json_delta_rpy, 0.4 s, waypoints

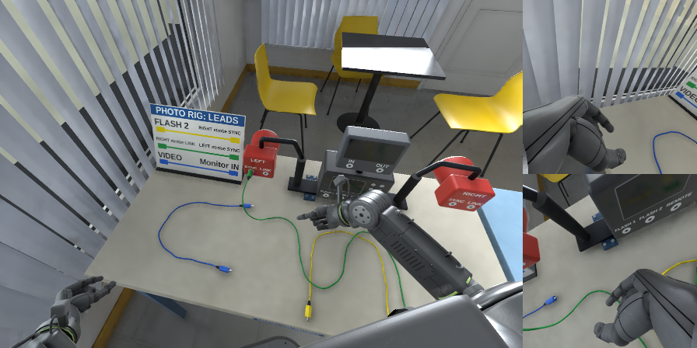R 416 -218 97, 26 85 -45, 36 -52 -78, 15, tips 12 20 104, 13 59 105, 5 37 62, -9 34 55, -18 33 50. L 360 282 128, 56 -53 -63, -56 -81 18, 15, tips 12 -20 104, 12 -59 105, 6 -37 63, -8 -34 56, -18 -33 50. Base. Head -15 50. Camera 126 -18 685, 62 -17 -77, -26 -97 0

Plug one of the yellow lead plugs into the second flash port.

{"right": {"position": {"x": -34.4, "y": 9.6, "z": -5.8}, "rotation": {"roll": -10.6, "pitch": -13.0, "yaw": 22.1}, "thumb": {"thumb_x": -0.6, "thumb_y": -0.6, "thumb_z": -0.1}, "index": {"index_x": -0.1, "index_y": -0.3, "index_z": 0.0}, "middle": {"middle_x": 0.0, "middle_y": 0.1, "middle_z": 0.2}, "little": {"little_x": 0.0, "little_y": 0.3, "little_z": -0.5}}, "left": {"position": {"x": 0.0, "y": -1.1, "z": 0.3}, "thumb": {"thumb_x": -0.1, "thumb_y": -0.1, "thumb_z": 0.0}, "index": {"index_x": -0.2, "index_y": -0.1, "index_z": 0.0}, "middle": {"middle_x": 0.0, "middle_y": 0.0, "middle_z": 0.1}, "ring": {"ring_x": 0.0, "ring_y": 0.0, "ring_z": 0.1}, "little": {"little_x": 0.2, "little_y": 0.0, "little_z": 0.1}}, "head": {"pan": 0.0, "tilt": -0.1}}
